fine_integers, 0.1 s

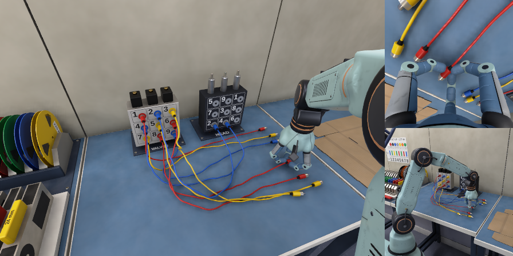R 381 -242 12, 0 -5 -100, 98 22 -1, 8, tips 0 -15 132, 9 7 130, -4 9 130. Base. Head -18 38. Camera 76 183 488, 75 -24 -62, -31 -95 0
38119,-24237,1237,19396,24302,-569,791,0,-1462,13236,878,749,12995,-403,883,12960,0,0,0,-3135,6638

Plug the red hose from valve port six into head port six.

39233,-23562,3639,17426,25251,-588,0,0,-434,12677,178,149,12595,-3,-17,12560,8,1,1,-3131,6642
